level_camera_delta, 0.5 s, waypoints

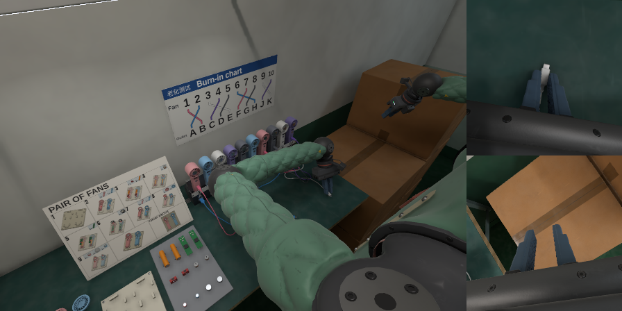R 683 588 915, -12 88 45, 97 0 25, 25. L 388 824 673, 16 88 -44, -94 0 -35, 11. Base. Camera 842, -4 66 75, 100 5 0

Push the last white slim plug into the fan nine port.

R500500501 L530460440500539500489 B500500501
